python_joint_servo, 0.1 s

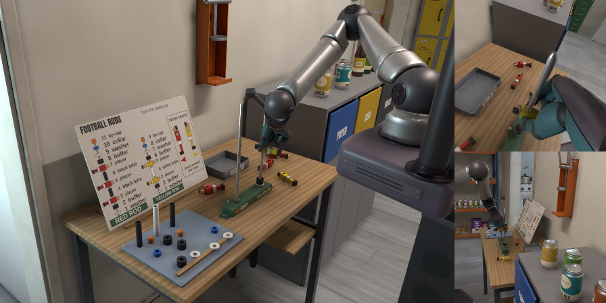R joints 27 71 61 123 65 -90 2, 476 56 165, 39 10 -92, 26 -97 0, 7, tips 15 31 124, 15 61 125, 7 45 63, -10 43 56, -22 42 51. Torso joints 721. Base. Camera -320 894 652, 69 -60 -41, -64 -77 4
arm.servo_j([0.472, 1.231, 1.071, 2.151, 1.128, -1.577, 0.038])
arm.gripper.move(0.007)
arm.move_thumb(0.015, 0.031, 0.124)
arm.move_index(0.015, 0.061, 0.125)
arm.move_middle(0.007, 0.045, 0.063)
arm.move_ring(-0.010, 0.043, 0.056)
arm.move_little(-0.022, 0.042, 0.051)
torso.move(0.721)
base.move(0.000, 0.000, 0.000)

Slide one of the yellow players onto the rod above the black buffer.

arm.servo_j([0.411, 1.366, 0.935, 2.087, 0.994, -1.554, 0.117])
arm.gripper.move(0.000)
arm.move_thumb(0.017, 0.041, 0.121)
arm.move_index(0.017, 0.050, 0.122)
arm.move_middle(0.007, 0.044, 0.063)
arm.move_little(-0.021, 0.042, 0.051)
